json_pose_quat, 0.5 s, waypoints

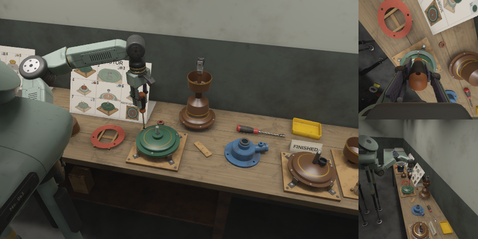R 664 -169 228, 0 0 -100, 87 -49 0, 30. Base. Camera -224 -529 934, 74 16 -65, 22 -98 1
{"arm": {"position": [0.664, -0.169, 0.228], "rotation": [0.001, -0.863, -0.506, -0.001], "gripper": 0.030}, "base": [0.000, 0.000, 0.000]}

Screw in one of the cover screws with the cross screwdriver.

{"arm": {"position": [0.662, -0.169, 0.228], "rotation": [0.002, -0.424, -0.906, 0.000], "gripper": 0.021}}
